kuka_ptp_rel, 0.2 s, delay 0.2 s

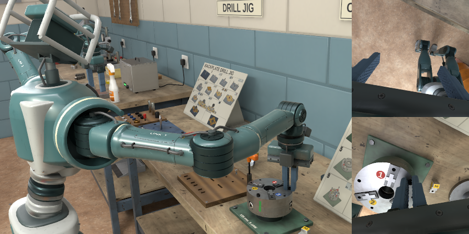R joints 87 64 -85 78 -92 91 168, 503 -447 108, 1 0 -100, 44 -90 1, 8. L joints 16 123 14 126 -46 93 -143, 269 318 312, 0 0 -100, 0 -100 0, 110. Torso joints 391. Base. Camera -233 -1080 628, 50 81 -31, 84 -54 -7

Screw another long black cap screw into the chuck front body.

R: PTP_REL {A1 -0.06, A2 0.09, A3 0.03, A4 0.03, A5 0.01, A6 -0.14, A7 -0.07}
R: GRIP(23.5)
L: PTP_REL {A1 -0.13, A2 0.14, A3 0.15, A4 0.01, A5 0.09, A6 -0.08, A7 0.05}
